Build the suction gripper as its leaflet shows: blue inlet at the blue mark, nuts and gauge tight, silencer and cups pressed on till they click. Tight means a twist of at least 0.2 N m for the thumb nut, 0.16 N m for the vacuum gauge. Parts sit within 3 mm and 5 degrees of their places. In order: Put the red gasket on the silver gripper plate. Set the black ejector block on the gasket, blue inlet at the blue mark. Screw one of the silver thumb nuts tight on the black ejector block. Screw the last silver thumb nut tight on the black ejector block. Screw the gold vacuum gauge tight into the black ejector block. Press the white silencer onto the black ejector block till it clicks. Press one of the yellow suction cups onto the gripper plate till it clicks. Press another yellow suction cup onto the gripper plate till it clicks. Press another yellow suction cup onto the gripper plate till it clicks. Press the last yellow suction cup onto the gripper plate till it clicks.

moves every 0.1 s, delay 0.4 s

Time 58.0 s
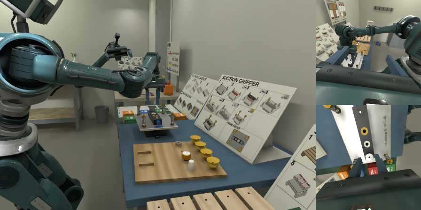C514 R494555497501600501407501464038e478517424 L449503527530522407405514472110e376540574

R521505454500446501500
R522509454500446500500
R522514454500446500500
R522520454500447500500
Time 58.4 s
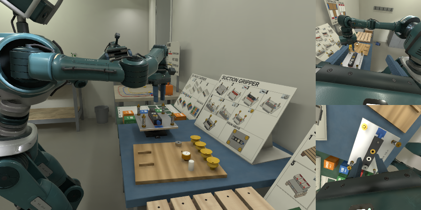C514 R503549479501600501453501412038e481510406 L449503527530522407405514472110e376540574

R520529457500451500500
R517536463500457500500
R513539472500467500500
R509537481500478500500
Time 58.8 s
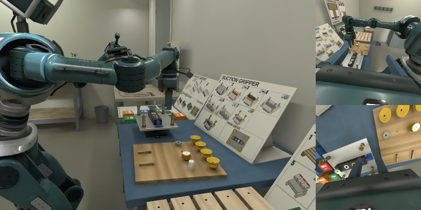C514 R513554459500600501530501405038e479512391 L449503527530522407405514472110e376540574

R505528490500488500500
R502517495500495500500
R500507499500498499500
R500502500
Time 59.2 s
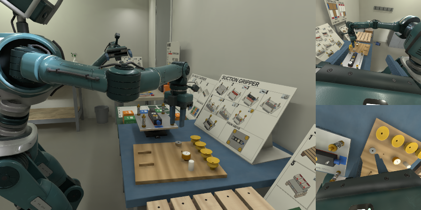C514 R520569445500600500576500435038e476517383 L449503527530522407405514472110e376540574

hold
hold
hold
hold
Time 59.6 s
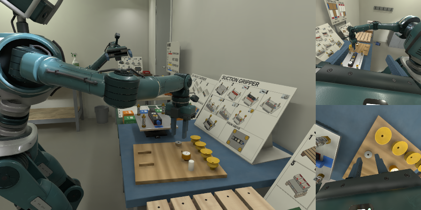C514 R521576443500600500581500442038e476518383 L449503527530522407405514472110e376540574

R500499501
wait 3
R500505500
R500510500500501501500
R500515500
R500517500500501500500
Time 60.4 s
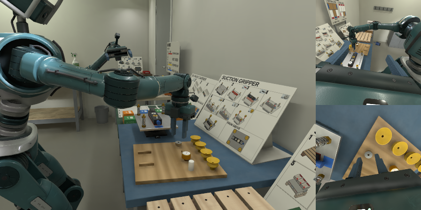C514 R521576444500600500581500441038e476518383 L449503527530522407405514472110e376540574

R500515499
R500509499
R500505500
hold
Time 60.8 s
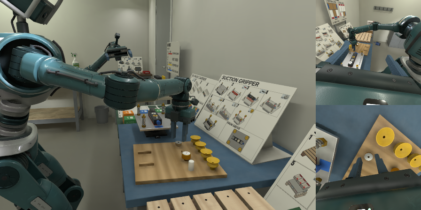C514 R521581444500600500580500441038e476520384 L449503527530522407405514472110e376540574

hold
R499500500500500500483
hold
R500500499
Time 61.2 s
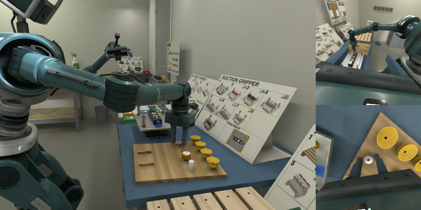C514 R521584444500600500580500440038e476522384 L449503527530522407405514472110e376540574

hold
hold
hold
R500496500500500500492
R500490500
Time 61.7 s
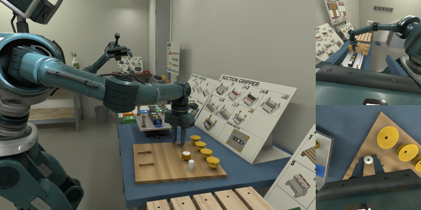C514 R521584443500600500580500440026e475522384 L449503527530522407405514472110e376540574

R500481502500498500500
R499474503500493500500
R496468506500482500500
R493465509500470500500
R490468513500458501500
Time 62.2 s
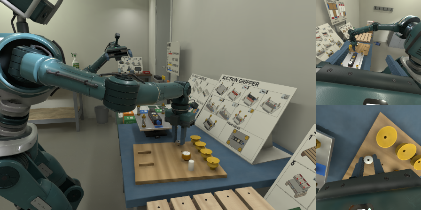C514 R521581443500600500580500441026e476520383 L449503527530522407405514472110e376540574

R489474516500449501500
R488480517500445500500
R487485518501443500500e503491507
R487489518501444501500e503491508
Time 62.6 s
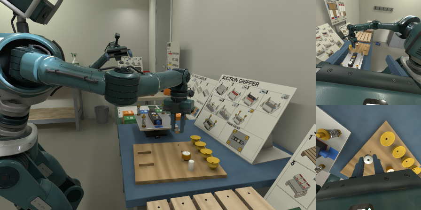C514 R519567446500600500595500470026e477515384 L449503527530522407405514472110e376540574

R488492517500444501500
R488494517500444501500
R487495517501443501500
R488496517501444500500
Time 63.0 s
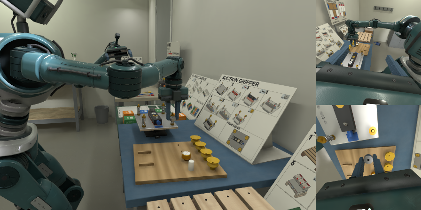C514 R513560453500600500587500549026e478511388 L449503527530522407405514472110e376540574

R487498518501443500500
R488500517501444500500
R488501517501444501500
R488503516500446500500
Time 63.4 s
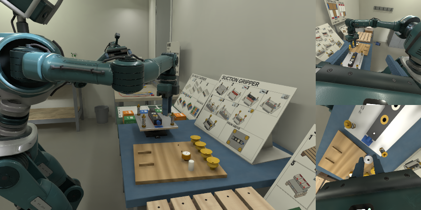C514 R508557461499600500523500597026e479510392 L449503527530522407405514472110e376540574

R488505515500450500500
R491506511500462500500
R495506507501475500500
R498503504501488500500
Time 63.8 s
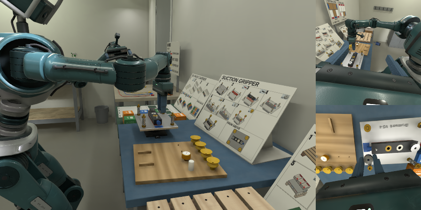C514 R502557468499600500444500583026e480510397 L449503527530522407405514472110e376540574

hold
R500500500
hold
hold
